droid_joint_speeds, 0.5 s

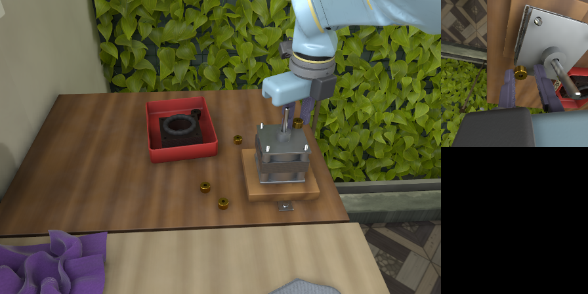R joints -8 57 -74 108 38 80 133, 444 -295 106, 0 0 -100, 91 42 0, 27. Torso joints 461. Camera 618 214 463, -5 -77 -63, -100 6 1

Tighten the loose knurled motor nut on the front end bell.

[0.24, -0.33, 0.54, -0.08, -0.28, -0.46, -1.50, 0.63, 0.000]
